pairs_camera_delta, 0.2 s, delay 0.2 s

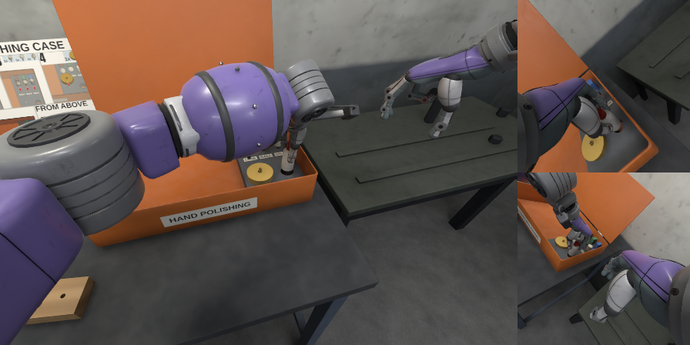R 282 -96 448, 0 72 70, -64 -53 55, 73, tips 15 3 124, 23 91 125, 6 91 126, -10 40 66. L 71 -49 562, 0 72 70, 9 69 -72, 22, tips 15 -27 124, 24 -64 126, 6 -64 125, -10 -43 56. Base. Head -12 44. Camera 453, 0 -72 -69

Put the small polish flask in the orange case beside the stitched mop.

R: position x=+0 y=+0 z=+0 grip=+1 thumb thumb_x=+0 thumb_y=+0 thumb_z=+0 middle middle_x=+1 middle_y=+1 middle_z=+0 ring ring_x=+0 ring_y=+0 ring_z=-1 | L: position x=+0 y=+7 z=+6 grip=-15 thumb thumb_x=+3 thumb_y=-18 thumb_z=-5 index index_x=-2 index_y=+11 index_z=-3 middle middle_x=+0 middle_y=+7 middle_z=-3 ring ring_x=+0 ring_y=+0 ring_z=+0 | base forward=+0 left=+0 turn_left=+0.0 | head pan=+0.1 tilt=+0.0
